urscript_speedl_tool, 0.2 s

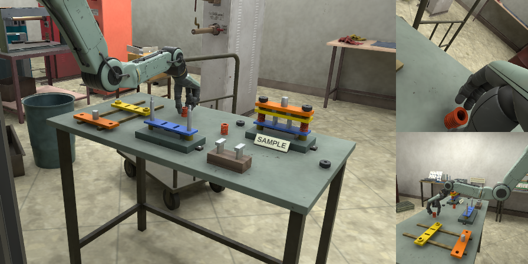R -38 470 1496, 0 100 0, 56 1 83, 43, tips 19 25 149, 30 87 150, 8 87 150, -13 48 79. Base. Camera 507, 1 36 93, 100 -4 0

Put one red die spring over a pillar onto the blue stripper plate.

speedl(in_tool([0.003, -0.004, 0.007, 0.00, 0.00, 0.00]), a=5)
rq_move(171)
set_thumb([0.001, 0.001, 0.000])
set_index([0.000, -0.002, 0.000])
set_middle([0.000, -0.006, 0.000])
set_ring([0.000, -0.002, 0.008])
set_base([0.000, 0.000, 0.00])
